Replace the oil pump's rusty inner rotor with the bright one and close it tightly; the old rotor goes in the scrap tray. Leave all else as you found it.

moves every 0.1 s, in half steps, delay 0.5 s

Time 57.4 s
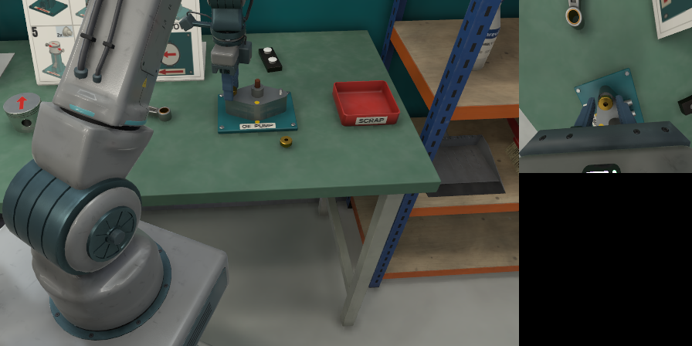C547 R486641442500600500539500592038e478523378

R500500500500614500500
R500500500500614500500
R500500500500614500500
R497500499500612500500
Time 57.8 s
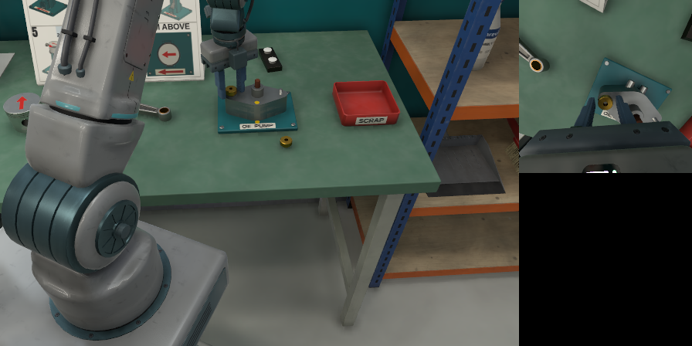C547 R486641442499600500593501536038e471522380

R500500500500612500500
R502500499500614500500
R500500500500614500500
R498500501500614500500
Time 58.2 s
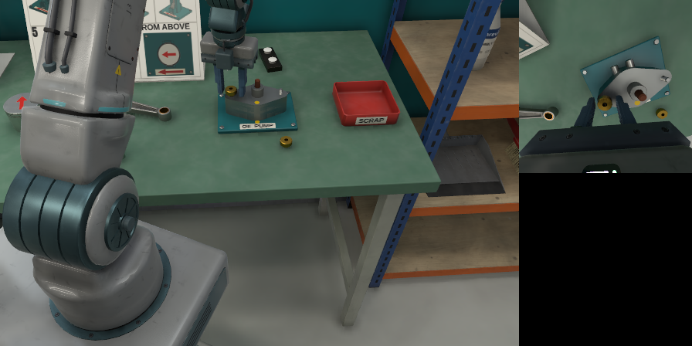C547 R486641442500600500594500466038e465522382

R498500501500612500500
R500500500500612500500
R500500500500614500500
R500500500500614500500
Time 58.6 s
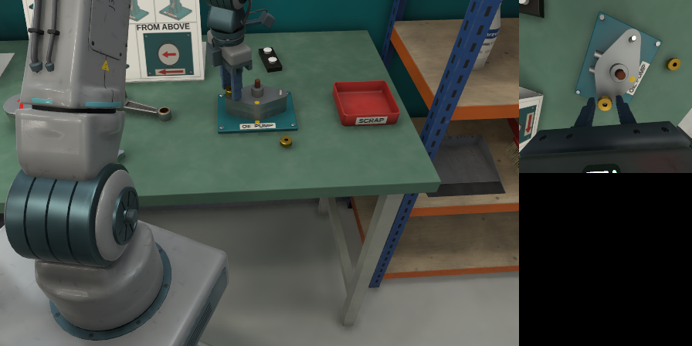C547 R486641442500600500532500405038e455523385

R500500500500614500500
R500500500502614499500
R502500499502614499500
R499500498500612500500e452524515
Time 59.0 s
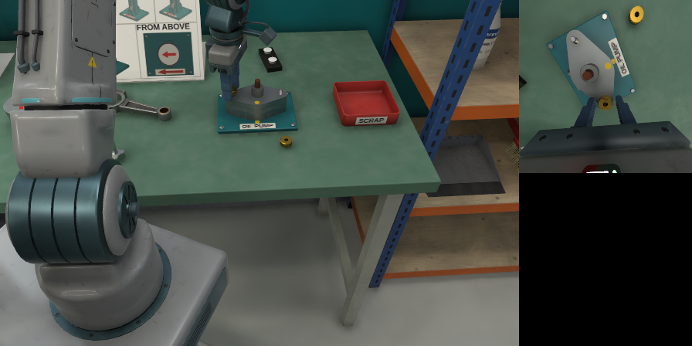C547 R486641443500600500454500411038e448525387

R500500500500606500500
R498500501499568498500
R500500500500528500500
R502500499500504500500
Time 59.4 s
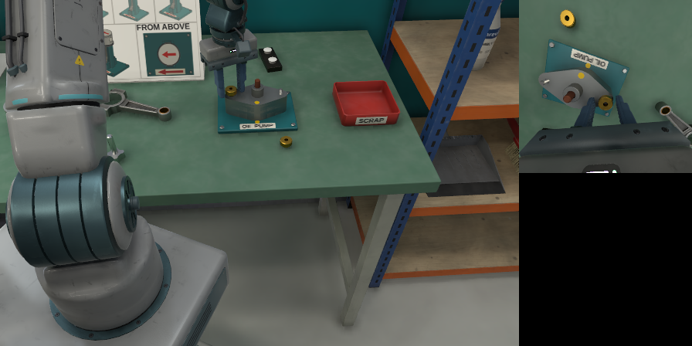C547 R485641443500600500404500472038e440528390

R502500499500500500462
hold
hold
hold
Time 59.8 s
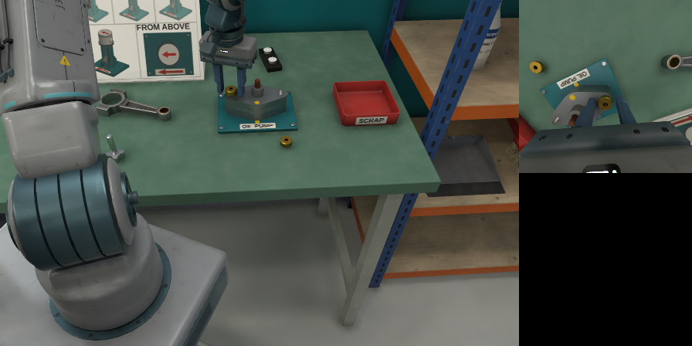C547 R485641443500600500405500530038e434532392

R502500499500492500500
R502500499500454500500
R502500499500414500500
R502500499500392500500
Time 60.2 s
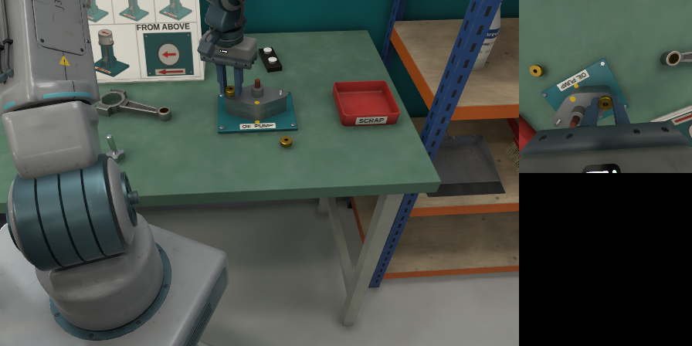C547 R485641443500600500405500532024e433532392

R502500499498386501500
R500500500498386501500
R500500500500386500500
R500500500500386500500
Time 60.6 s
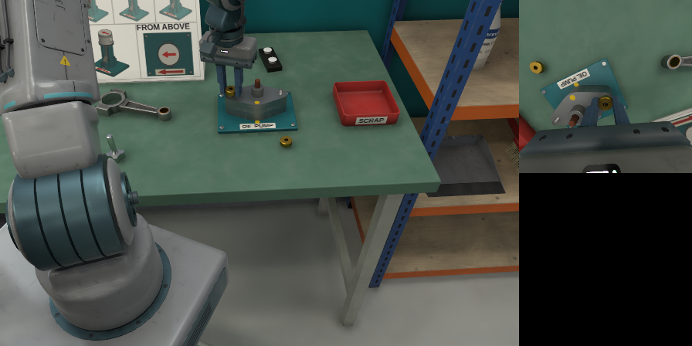C547 R485641443500600500401500512024e437530391

R502500499500386500500
R502500499500386500500
R502500499500386500500
R502500499500388500500
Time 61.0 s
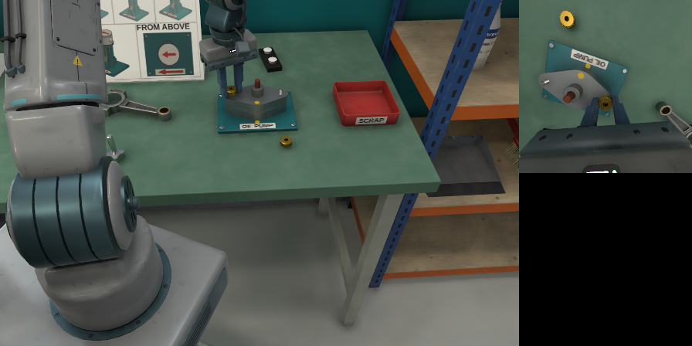C547 R485641443500600500422500437024e445526388

R502500499498388501500
R502500499500386500500
R502500499500386500500
R502500499500386500500
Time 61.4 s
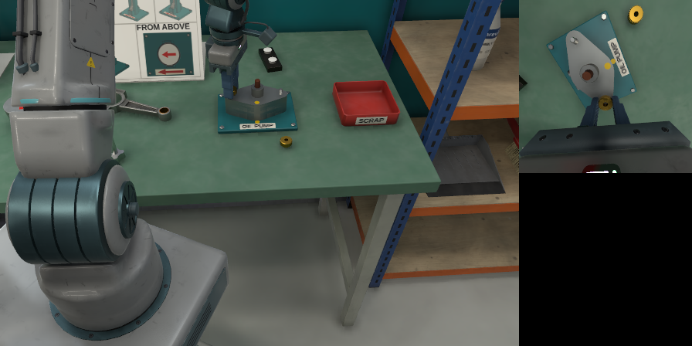C547 R485641443500600500491500400024e453524386

R502500499500386500500
R502500499500386500500
R502500499500386500500
R502500499500386500500
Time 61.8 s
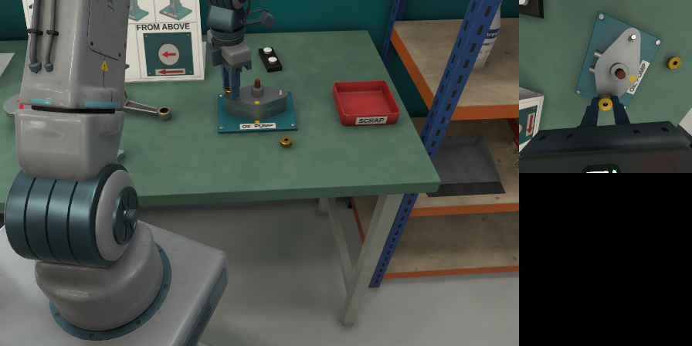C547 R486641443500600500566501425024e461523383

R502500499500386500500
R502500499500388500500
R502500499500388500500
R502500499502386499500
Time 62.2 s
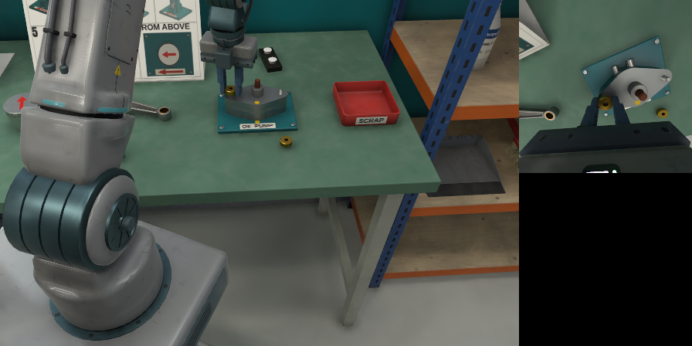C547 R486641443499600500600501495024e469522381

R502500499502386499500
R502500499500386500500
R502500499500386500500
R502500499502386499500
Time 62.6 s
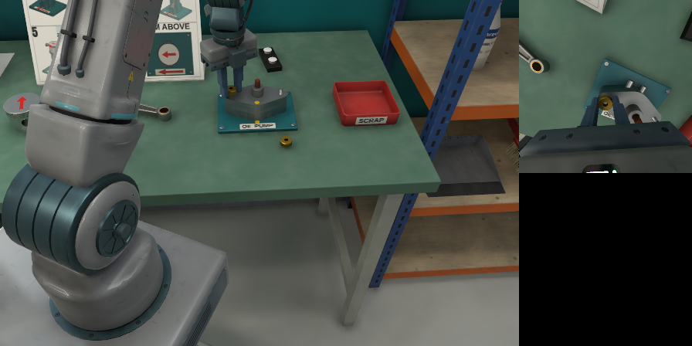C547 R486641442500600500573501569024e476523379

R502500499502386499500e532508488
R502500499500386500500
R502500499500386500500
R504498499501388502500
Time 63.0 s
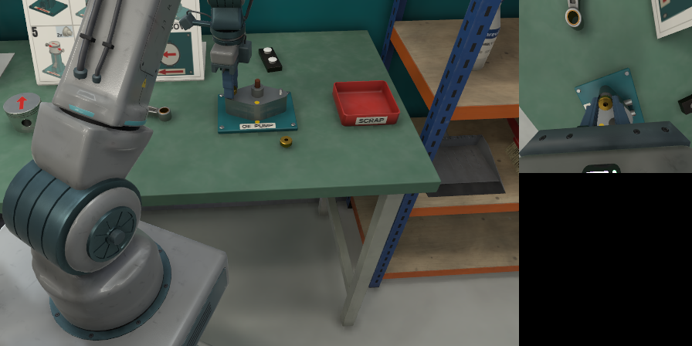C547 R486641442500600499500501600024e484525377

R504498499500394500500
R504498499502432499500
R502498499500472500500
R502498499500496500500
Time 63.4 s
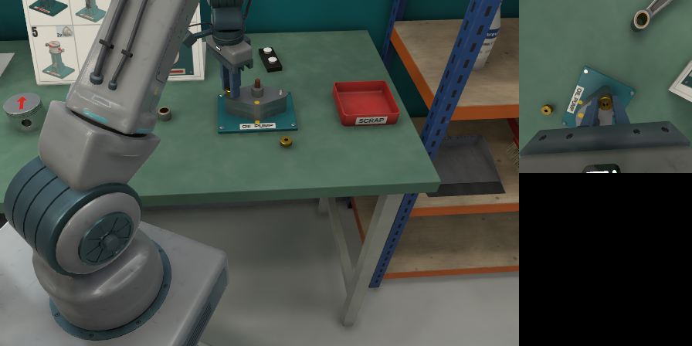C547 R486641442500600500435501576024e489527375

hold
R502498499500502500515
R504498499500502500514
hold
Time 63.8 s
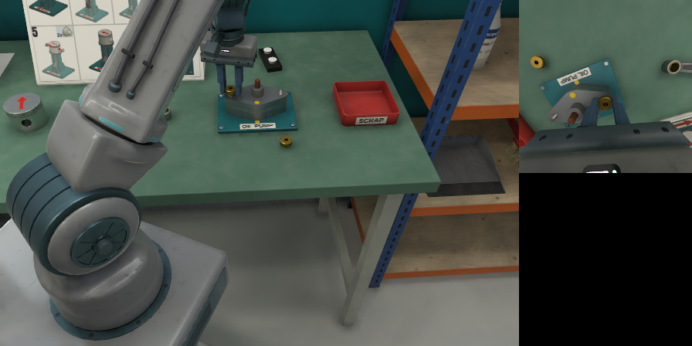C547 R486641442500600500402500518024e496530373

R497502499
R496502499500508500500
R498500501500544500500
R498500501500586500500
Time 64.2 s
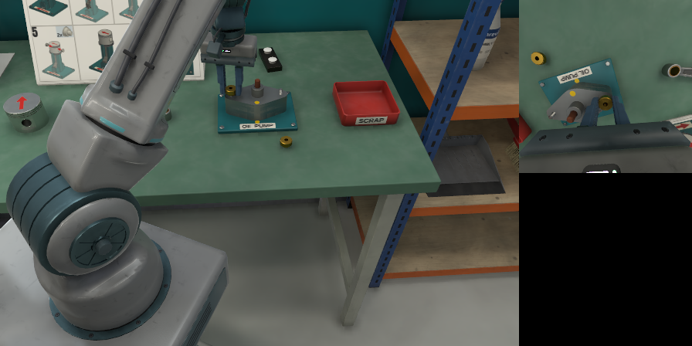C547 R486641442500600500401500515033e496530373

R498500501500608500500
R498500501498614501500
R500500500500614500500
R500500500500614500500
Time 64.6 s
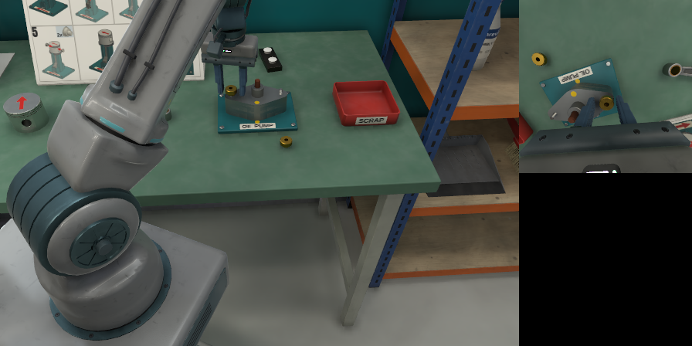C547 R486641442500600500402500520038e495529373

R500498500500614500500
R500500500498614501500
R502500499500614500500
R502500499500614500500
